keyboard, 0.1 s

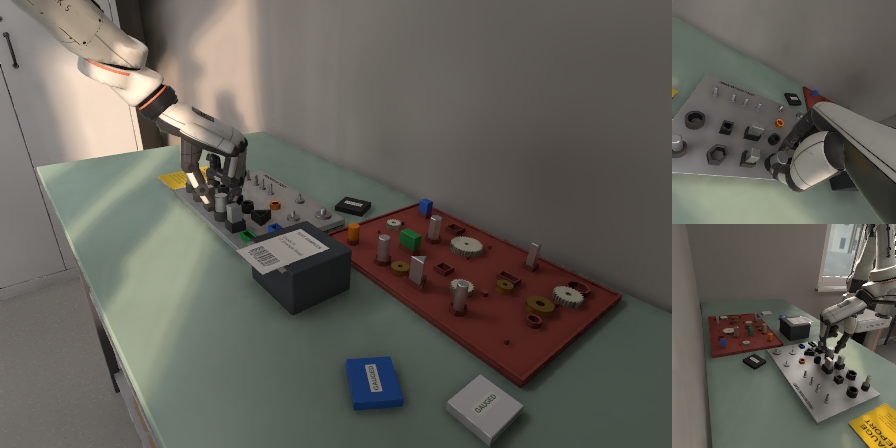R -213 332 735, 1 100 1, 95 -1 30, 8, tips 22 46 177, 22 87 178, 10 64 89, -14 61 80, -31 59 72. Base. Camera 394, 2 46 89, 100 -3 0

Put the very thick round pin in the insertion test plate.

> z2 thumb 0 -1 0 index 0 2 0
